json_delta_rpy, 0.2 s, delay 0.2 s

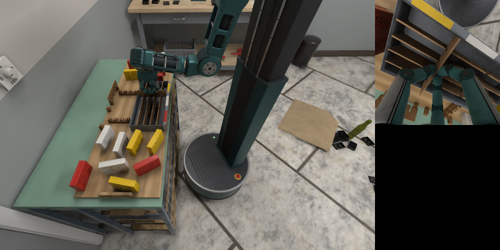R 365 -181 928, -1 -5 -100, 37 93 -5, 0, tips 0 -11 152, 7 4 149, -6 4 150. Base. Camera 444 517 1505, -22 -58 -78, -93 37 -1

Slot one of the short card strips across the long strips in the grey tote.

{}
